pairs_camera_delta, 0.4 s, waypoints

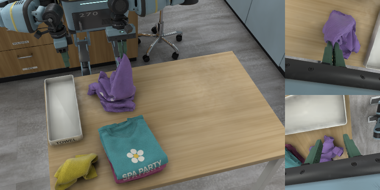R -323 -148 1320, 10 76 64, -24 -60 76, 51. L -79 -165 1277, 7 87 49, -97 17 -16, 4. Base. Camera 1828, 1 -66 -75

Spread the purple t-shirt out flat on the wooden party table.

R: position x=+5 y=-7 z=-7 rotation rx=+0.9 ry=+2.5 rz=-2.7 | L: position x=+25 y=-26 z=-46 rotation rx=-8.1 ry=+1.4 rz=-1.3 grip=-2
